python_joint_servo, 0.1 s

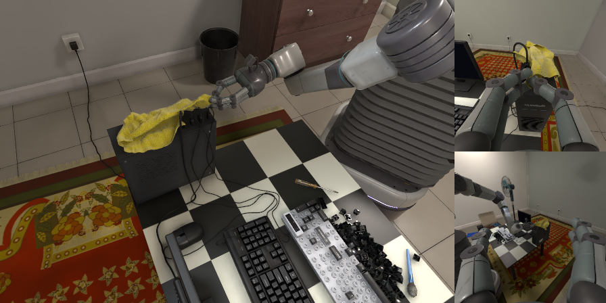R joints 65 12 -15 76 112 -95 32, 650 -39 649, -28 96 -7, 96 29 3, 126, tips 0 -75 146, 12 74 147, -12 74 147. L joints 28 71 -69 100 -19 -89 -134, 487 607 307, 45 86 -23, 89 -46 0, 0, tips 0 4 145, 12 -5 147, -12 -3 147. Torso joints 166. Camera 170 1085 839, 29 -53 -80, -84 -54 5
right.servo_j([1.132, 0.216, -0.262, 1.324, 1.947, -1.657, 0.559])
right.gripper.move(0.126)
right.move_thumb(0.000, -0.075, 0.146)
right.move_index(0.012, 0.074, 0.147)
right.move_middle(-0.012, 0.074, 0.147)
left.servo_j([0.487, 1.236, -1.213, 1.742, -0.340, -1.556, -2.340])
left.gripper.move(0.000)
left.move_thumb(0.000, 0.004, 0.145)
left.move_index(0.012, -0.005, 0.147)
left.move_middle(-0.012, -0.003, 0.147)
torso.move(0.166)

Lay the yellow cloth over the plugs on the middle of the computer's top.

left.servo_j([0.489, 1.296, -1.188, 1.825, -0.288, -1.550, -2.365])
left.move_thumb(0.000, -0.023, 0.128)
left.move_index(0.012, 0.016, 0.135)
left.move_middle(-0.012, 0.021, 0.134)
